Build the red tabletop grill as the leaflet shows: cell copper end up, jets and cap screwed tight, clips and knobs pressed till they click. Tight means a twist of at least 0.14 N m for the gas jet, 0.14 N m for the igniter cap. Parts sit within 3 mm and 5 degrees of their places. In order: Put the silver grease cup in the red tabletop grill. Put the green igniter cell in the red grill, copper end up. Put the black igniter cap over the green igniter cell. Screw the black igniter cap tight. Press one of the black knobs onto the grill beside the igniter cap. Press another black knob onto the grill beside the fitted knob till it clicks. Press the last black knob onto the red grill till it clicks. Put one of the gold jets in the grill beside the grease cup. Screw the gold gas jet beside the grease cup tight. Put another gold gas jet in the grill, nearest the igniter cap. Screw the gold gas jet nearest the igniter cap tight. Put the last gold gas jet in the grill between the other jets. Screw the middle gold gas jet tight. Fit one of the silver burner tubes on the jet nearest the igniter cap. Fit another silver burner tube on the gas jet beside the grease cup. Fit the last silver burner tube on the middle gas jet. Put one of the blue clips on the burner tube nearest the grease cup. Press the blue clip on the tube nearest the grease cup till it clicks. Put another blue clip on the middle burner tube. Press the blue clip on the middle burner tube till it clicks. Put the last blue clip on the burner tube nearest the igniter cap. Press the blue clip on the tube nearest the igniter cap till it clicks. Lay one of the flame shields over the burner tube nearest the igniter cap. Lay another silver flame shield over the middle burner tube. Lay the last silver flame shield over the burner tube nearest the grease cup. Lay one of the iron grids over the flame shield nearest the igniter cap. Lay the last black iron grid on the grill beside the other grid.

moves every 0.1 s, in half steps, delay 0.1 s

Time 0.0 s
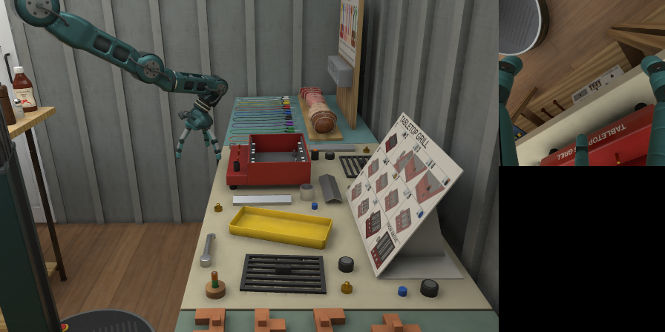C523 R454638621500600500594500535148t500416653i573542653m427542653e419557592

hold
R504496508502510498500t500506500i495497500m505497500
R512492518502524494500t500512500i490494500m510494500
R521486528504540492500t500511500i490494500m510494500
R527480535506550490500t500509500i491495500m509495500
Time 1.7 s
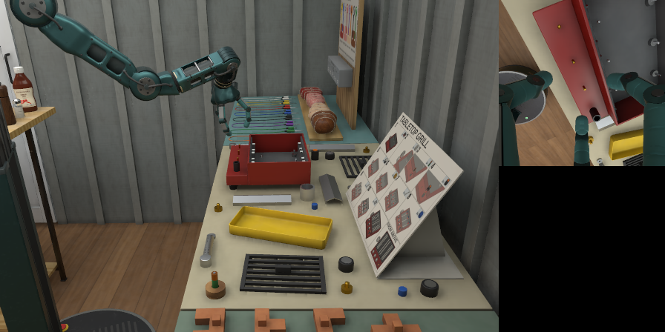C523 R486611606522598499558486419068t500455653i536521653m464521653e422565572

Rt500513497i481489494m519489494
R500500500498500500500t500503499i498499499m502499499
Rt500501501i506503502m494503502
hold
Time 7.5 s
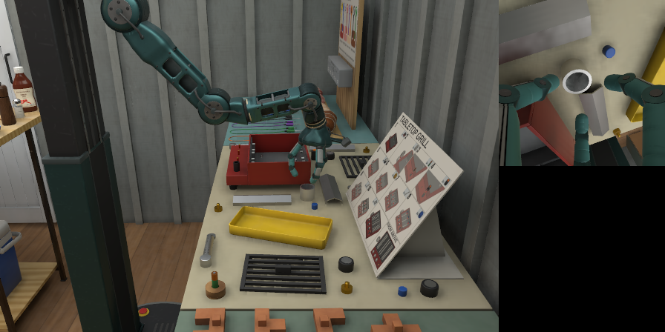C523 R542634552481597482430474434063t500460653i534520652m466520653e475579552

R497546497
R502534499
R502524499
R500514500
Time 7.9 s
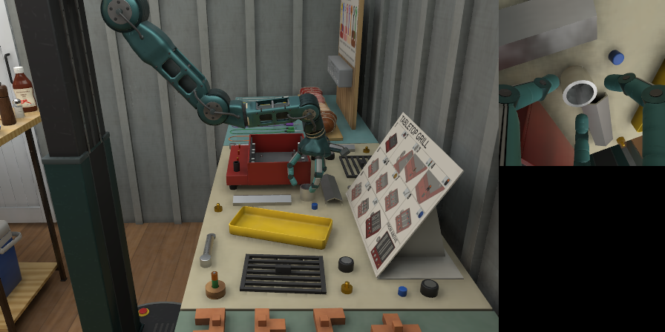C523 R541643552481596482430474434063t500460653i534520652m466520653e474579552

R500508500
hold
hold
hold
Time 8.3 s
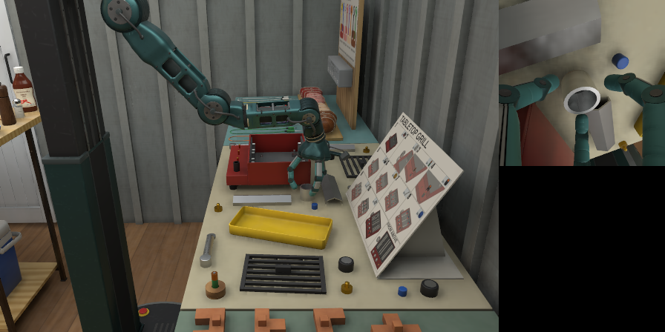C523 R541645552481597482430474434063t500460653i534520652m466520653e474579552

Rt500506500i495497500m505497500
Rt500512500i491495500m510494500
Rt500512500i490494500m510494500
Rt500505499i495497499m505497499
Rt500514495i483490493m517490493
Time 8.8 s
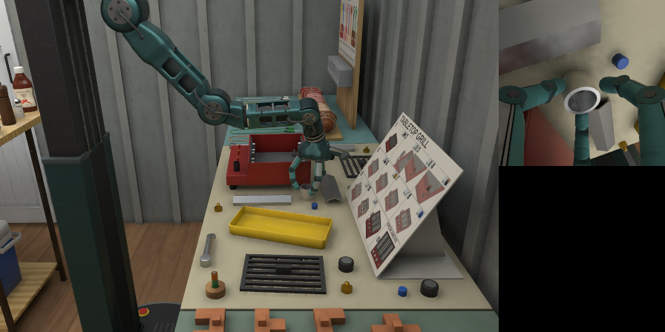C523 R541645552481597482430474433045t500470653i527516652m474515653e474579552

Rt500505499i496498499m505497499
Rt500510497i489493496m512493496
Rt500516494i480489491m520489491
R500488500t500517493i479488490m521488490
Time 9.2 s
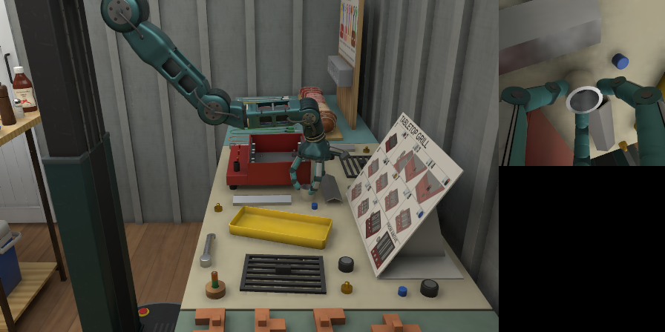C523 R541645552481597482430474433039t500473652i525514652m476514652e474579552

R500466500t500514494i482490492m517490491
R506442498497498499500t500512495i485491493m515492493
R513422495489496500500t500510496i487492495m513493494
R519406503481490501500t500509496i488493495m512494495
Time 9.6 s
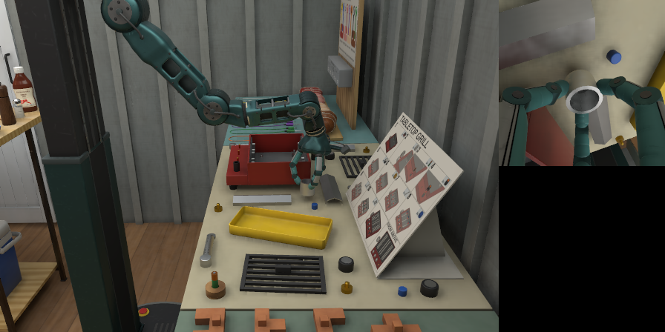C523 R542636551482596481431473433038t500474652i525514652m477513652e475578552

R519394525475480502500t500509497
R507400553477472501500i488493496m511494496
R489416581484470503500i487492495m512494495
R471442601491472504500
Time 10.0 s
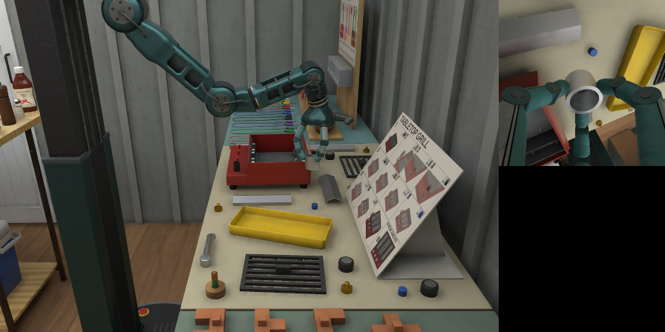C523 R545616558486592463441463428038t500474652i525514652m477513652e479574561

R465466612497474503500i488493495m511494495
R465484617502476506500t500509497i489493496m511494496
R465492619504478505500t500508497i489494496m510495496
R464494620506480504500m510495496
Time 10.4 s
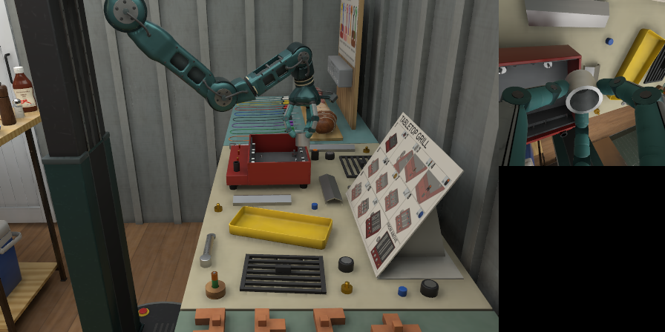C523 R538609581491591460457460419038t500474652i525514652m477513652e477573573

R462496620506480504500i490494496m510495496
R462498620506480504500m510495496
R461498618508480503500m510495496
R458500617510480502500m510495496
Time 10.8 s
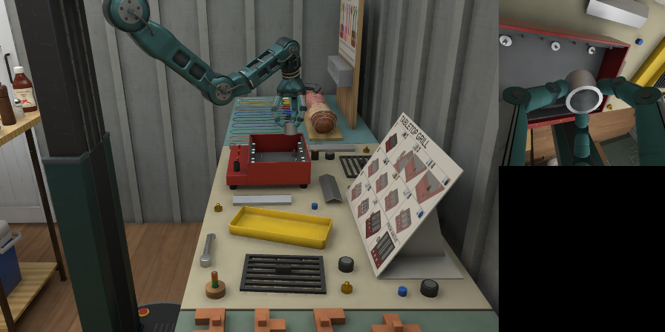C523 R531608603494592462468462413038t500474652i525514652m477513652e474572582

R458500616510480504500
R456506612510480504500
R457510605510480502500
R461520588510480502500
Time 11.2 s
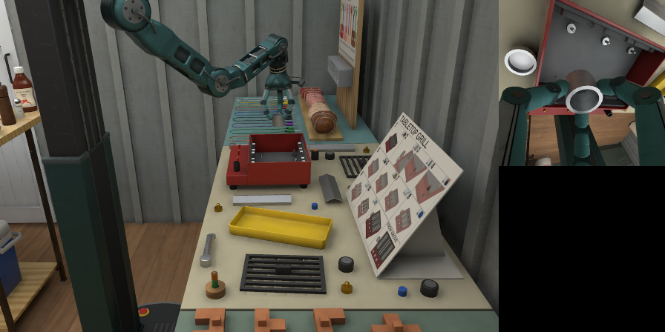C523 R522609628497594467483467407038t500474652i525514652m477513652e471569593

R470532569510482502500
R480540545510486502500
R489540524507490501500
R495530509m510496496
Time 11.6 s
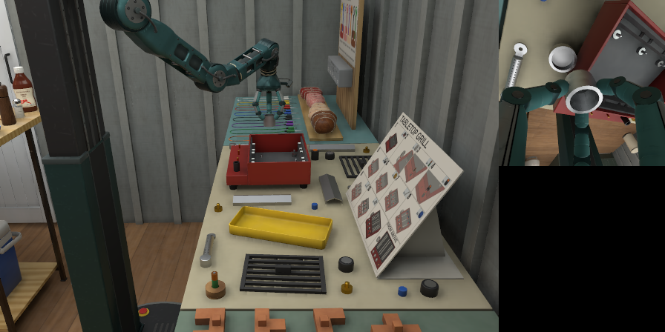C523 R516615643499596472495472404038t500474652i525514652m477513652e468567598

Rm510496496
R500502500m510496496
Ri489493496m511496496
Rm511496496
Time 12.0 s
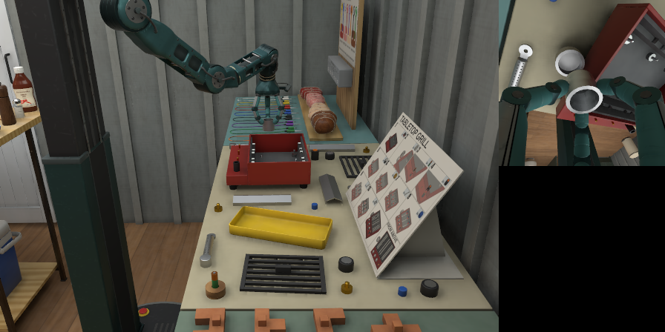C523 R515619645500596474497474404038t500474652i525514652m477514652e467568598

R500512500504498500500m511496496
R500536500512498502500m511496496
R499554498513498501500m511496496
R499554498m511496496
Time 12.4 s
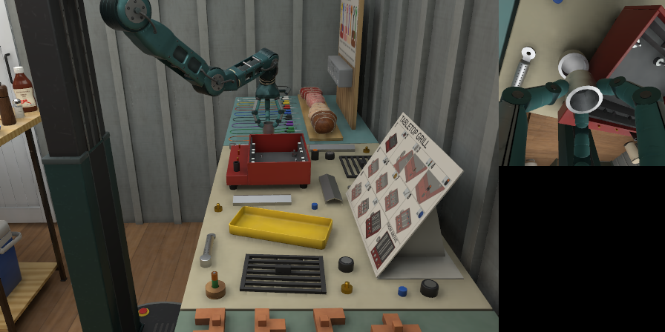C523 R515624645499598478498478402038t500474652i525514652m477514652e467569597

R500544500m511496496
R500532500m511496496
R500520500m511496496
R500510500m511496496
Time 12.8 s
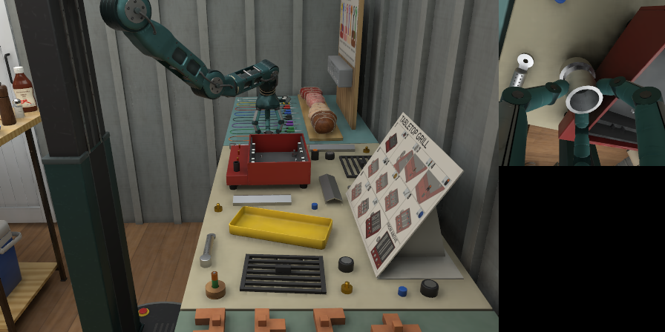C523 R515632645499598480499480402038t500474652i525514652m477514652e466571595

R500502500m511496496
Rm511496496
Rm511496496
R500502500500502500500m511496496
R500510500m511496496
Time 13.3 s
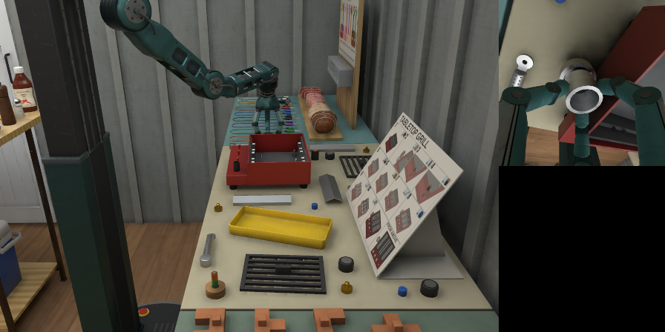C523 R515633645500598480499480402038t500474652i525514652m477514652e466572595

R500514500497502499500m511496496
R500512500m511496496
R500506500m511496496
Rm511496496
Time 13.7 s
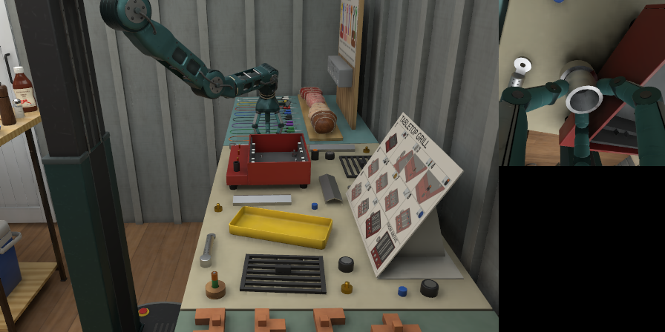C523 R515635645500598479497479402038t500474652i525514652m477514652e466571595

Rm511496496
R500502500i489493495m511496496
Rm511496496
R500504500m511497496
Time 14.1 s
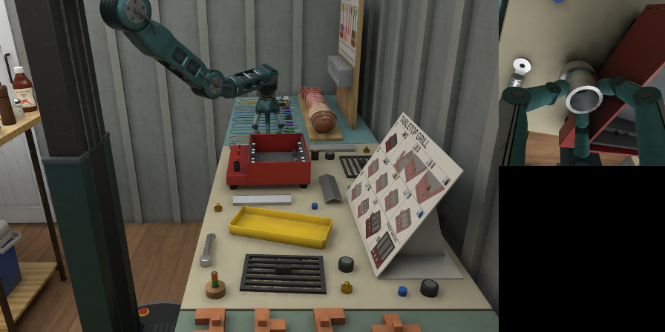C523 R515636645500598479497479402038t500474652i525514652m477514652e466571595

R500510500i488493495m511496496
R500512500t500509497m512496496
R500512500m512496496
R500508500m512496496
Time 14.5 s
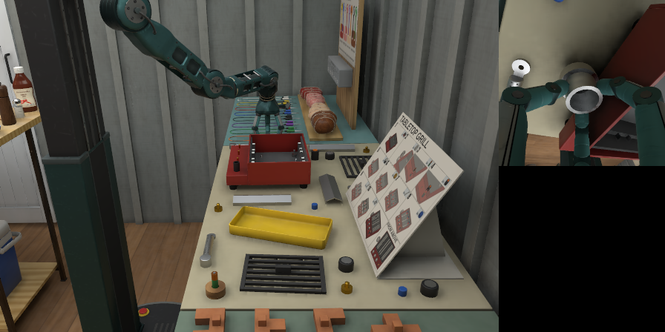C523 R515638645500598479497479402038t500474652i525514652m477514652e466571595

Rm512496496
R500500500m512496496
Rm512496496
Rt500508497i489493496m512496496
Rt500504498i494497498m506498498
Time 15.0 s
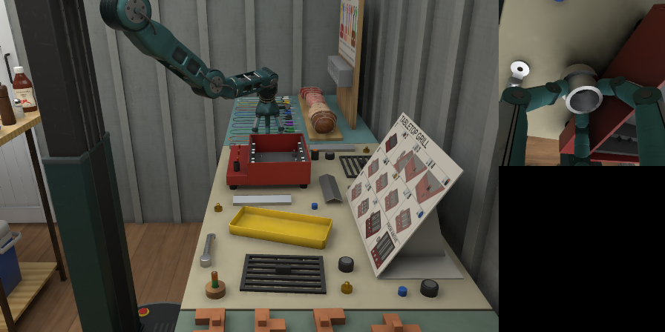C523 R515638645500598479497479402038t500474652i525514652m477514652e466571595

Rt500501500i499500500m501500500
Rt500499500i501500500m499500500
Rt500498500i501501500m499501500
Rt500498500i501501500m498501500
Rt500497500i502501500m498501500
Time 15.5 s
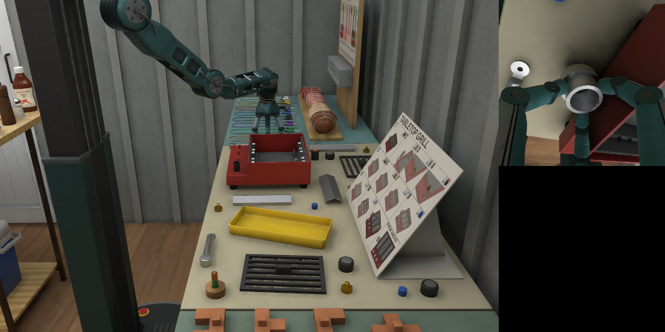C523 R515638645500598479497479402042t500472652i527515652m475514652e466571595

Rt500497500i503502500m497502500
Rt500496500i502501500
Rm498501500
hold
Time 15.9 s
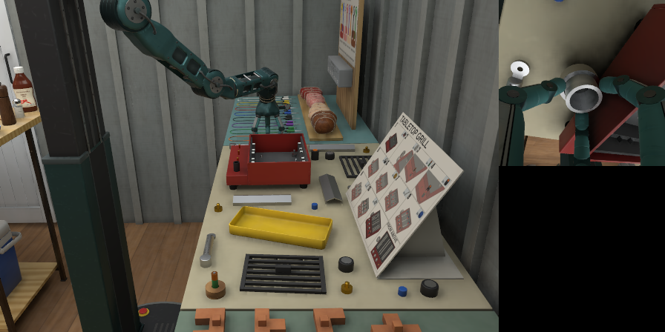C523 R515638645500598479497479402048t500468653i529517652m472516652e466571595

R500488500
R500466500
R500440500
R499418498
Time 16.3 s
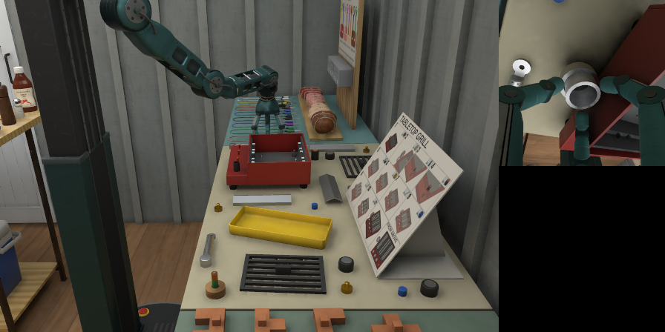C523 R515635645500598480497480402050t500467653i529517652m472516652e466571595

R509416481502504499500m499500500
R526434448507514497500
R540462416511520495500
R549484395509520496500
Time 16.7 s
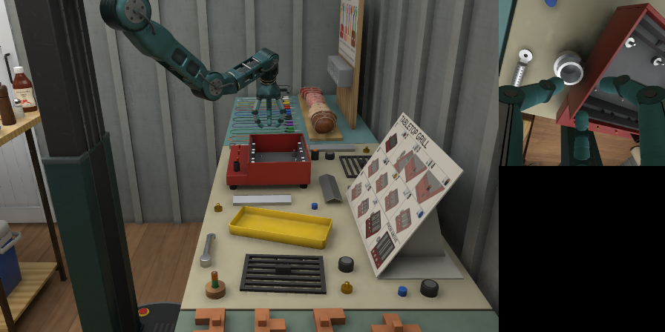C523 R517620641501598482493482402051t500467653i529517652m471517653e466573592

R554496386507518497500
R553500384507518497500
R549502386506518498500
R547502385504516498500
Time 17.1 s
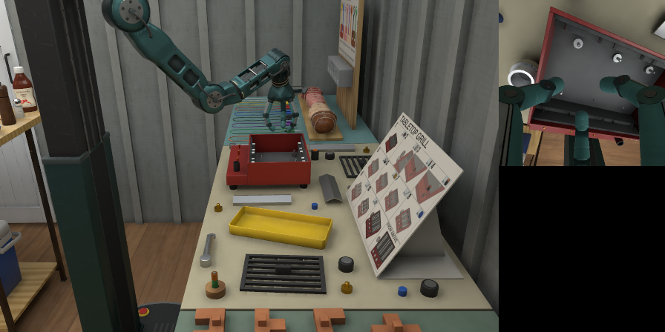C523 R528617618502599489479490403051t500467653i529517652m471517653e468579578

R544502384504516498500
R541502381504516498500
R536502379504516498500
R529502377504516498500
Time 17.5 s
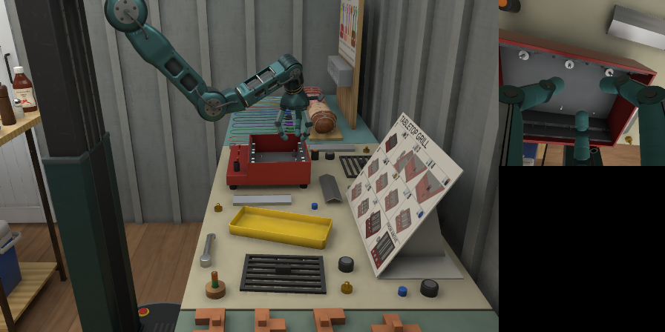C523 R538618591502600493466494406051t500467653i529517652m471517653e471581563

R520500377503516501500
R513500377503516501500
R504502377501516502500
R493508375501514502500
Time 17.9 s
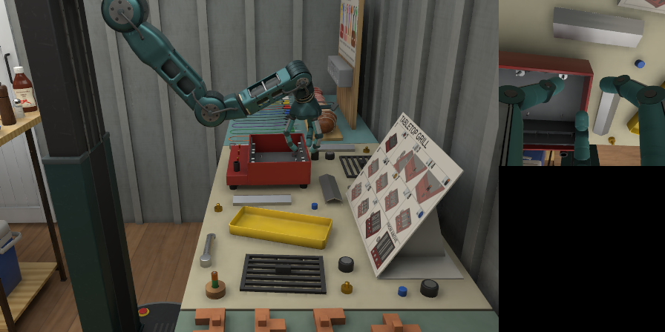C523 R542618565501600496455497411051t500467653i529517652m471517653e471581551

R483510377502514504500
R475512378502514504500
R467512381502514504500
R459512383499514503500
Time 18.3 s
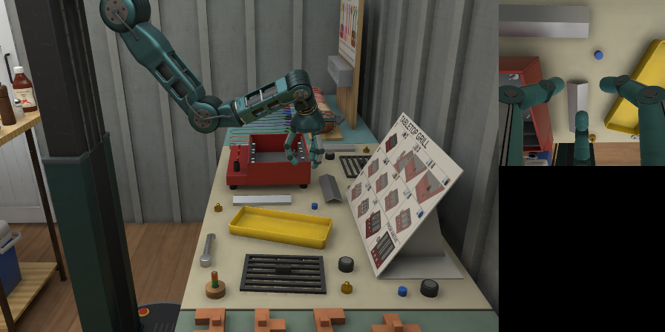C523 R538620539498600497447497416051t500467653i529517652m471517653e468582540

R455510384499514503500
R452510386502514504500
R446510388502514504500
R444508389499514503500
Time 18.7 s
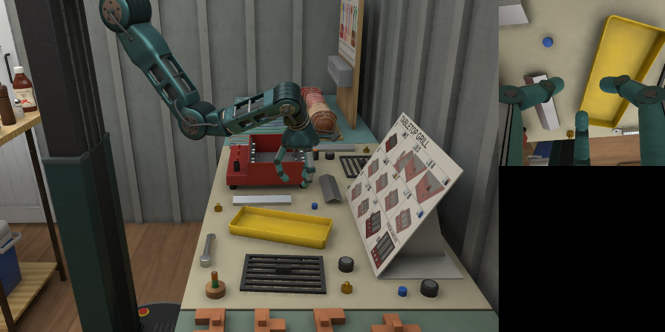C523 R530622518497600499439497421051t500467653i529517652m471517653e464583532

R441508390499514503500
R439506391500514500500
R436506395500514500500
R434506395500516500500
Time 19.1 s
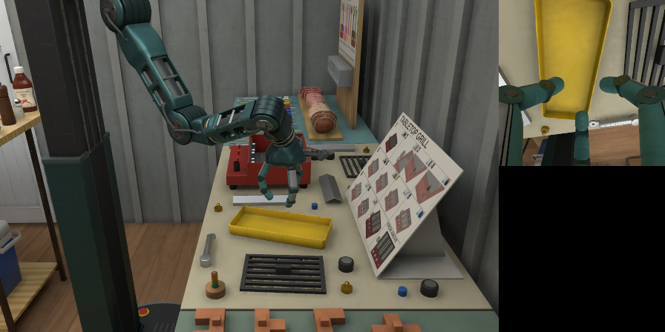C523 R515624492496600500431497428051t500467653i529517652m471517653e457582520

R432504396500516500500
R429504398500514500500
R425504399497514499500
R423502400497516499500
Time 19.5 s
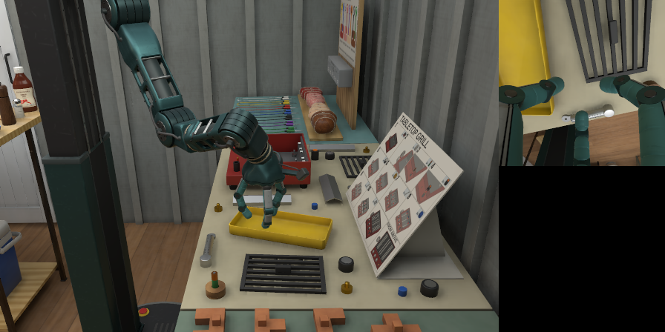C523 R501625470496600501423498436051t500467653i529517652m471517653e450580509

R425500406499516498500
R429500413499516498500
R435504423497514499500
R442508435497514499500
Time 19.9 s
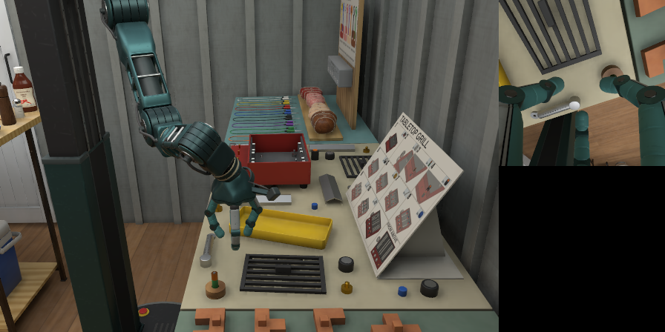C523 R487625453498600501417499444051t500467653i529517652m471517653e445576502

R459514454498512496500
R477524475499508498500
R492524490500504500500
hold
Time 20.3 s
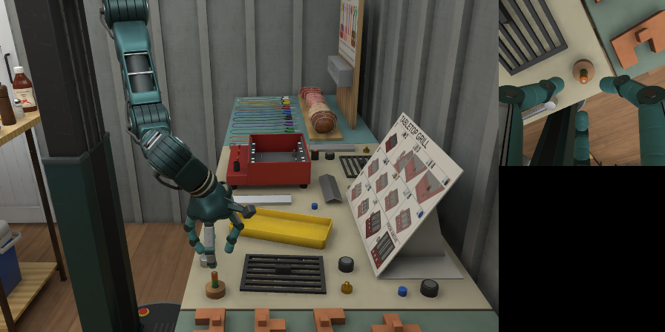C523 R478629443500600501413500451051t500467653i529517652m471517653e440573496

hold
hold
hold
R501524502497500499500t500505500i495497500m504497500
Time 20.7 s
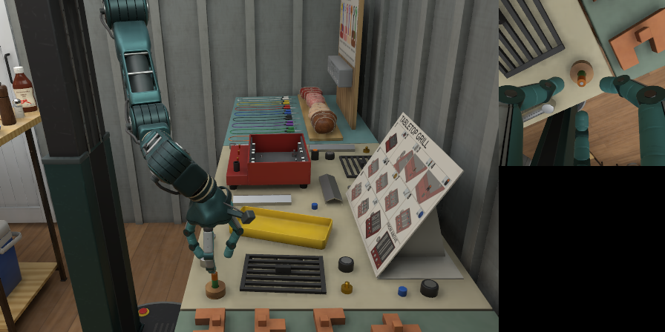C523 R478630443500600501412500452051t500467653i529517652m471517653e440573496

R501544502i491495500
R501548502t500505500i496498500m504497500
R502534499t500505500i496498500m505497500
R500524500t500505500i497498500
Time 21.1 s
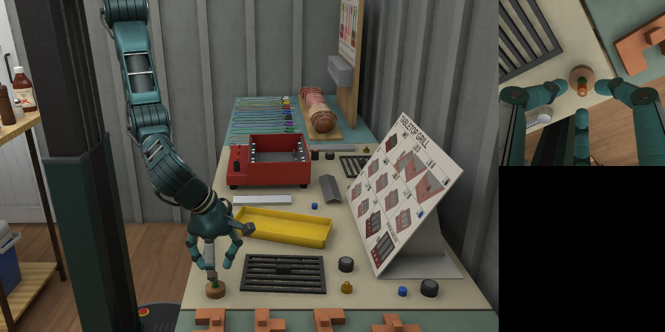C523 R478639443500600500412500452038t500473653i523513652m476514653e441573496

R500516500t500503499i497498499m503498499
R500508500t500510496i487492494m513493494
Rt500503499i497498499m503498499
Rt500507498i492496497m508495497
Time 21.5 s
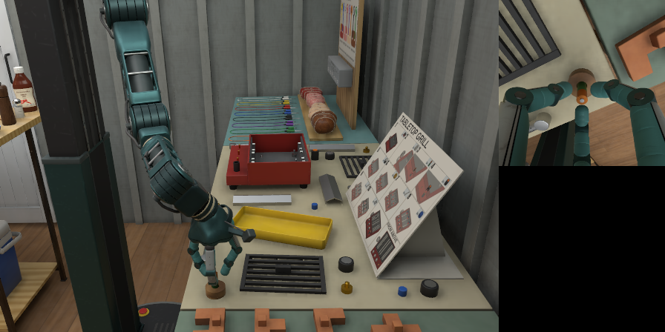C523 R478641443500600499412500452019t500481650i514508649m485509649e441573496

Rt500495502i506504503m495503503
Rt500498502i503502503m498501503
Rt500500502i501500503m499500503
Rm503499501
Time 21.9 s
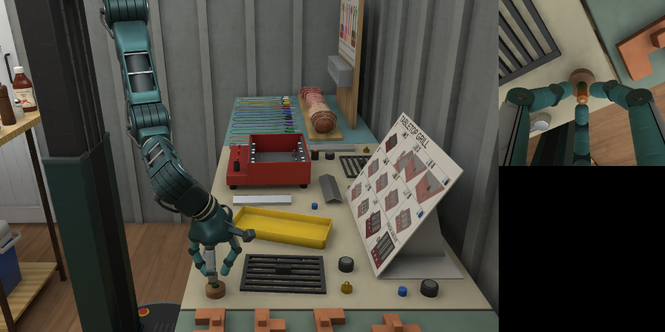C523 R478641443500600499412500452026t500478652i518510652m482510652e441573496

Rt500505500i496497500m505497500
Rt500505500i495497500m505497500
Rt500505500i495497500m505497500
Rt500505500i495497500m505497500
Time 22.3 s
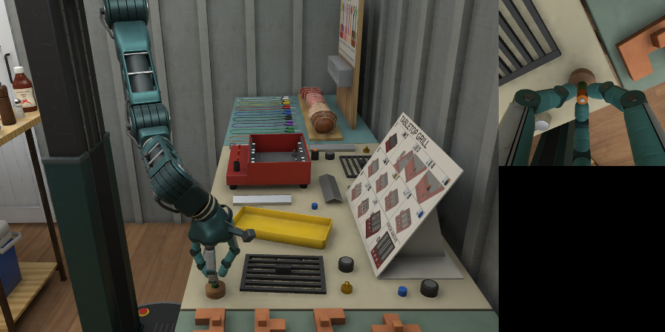C523 R478641443500600499412500452014t500484652i513508653m487508653e441573496

Rt500505500i497498499m503498499
Rt500510495i486492492m514492492
Rt500520488i474485480m527485480
R500498500t500527480i465480468m535480468
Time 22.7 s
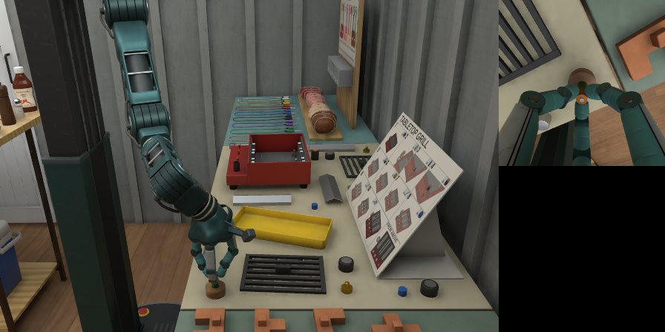C523 R478641443500600499412500452008t500488652i511506652m489506653e441573496

R500478500i466481470m534480469
R499456503t500525482i467481471
R502438510t500525483m534481470
R507438527497498499500
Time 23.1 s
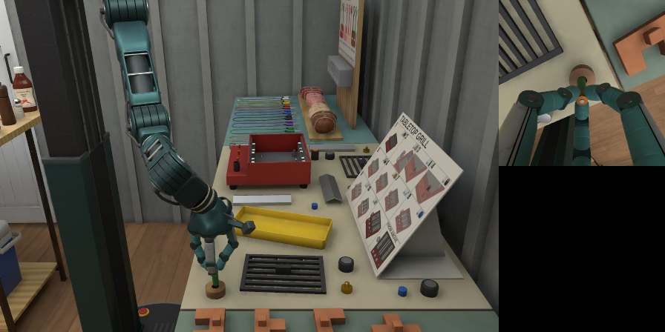C523 R478633443500600499412500452007t500489651i510506652m489506652e440575498

R518458564497496497500
R529482599497496497500
R533498620497496499500
R533502625497496499500
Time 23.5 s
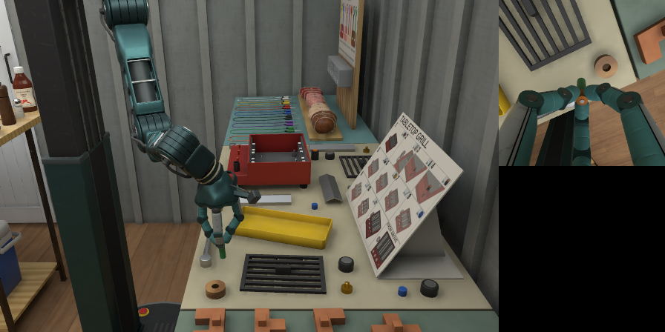C523 R482627458502600496413500450007t500489651i510506652m489506652e440582507

R529500625499494498500
R524498624499494498500
R521494621502492499500
R519490622502492499500
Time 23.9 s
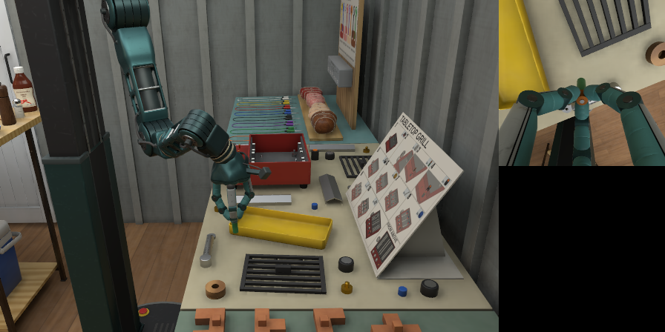C523 R489627487503600495416500446007t500489651i510506652m489506652e436593530

R515486624502492499500
R511482623503490501500
R508478622503488501500
R507476621503488501500
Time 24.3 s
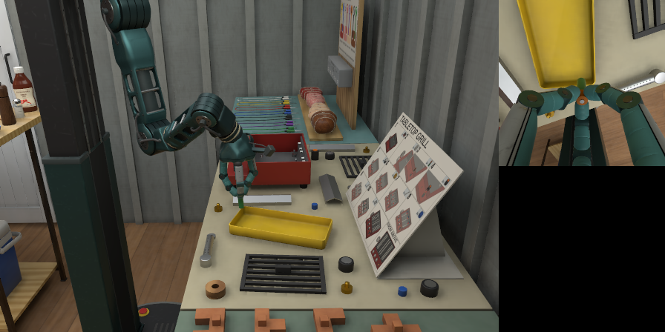C523 R491623513503600495420500440007t500489651i510506652m489506652e432597543

R506476621503488501500
R502474623503488501500
R499472622505488502500
R499470620505486502500
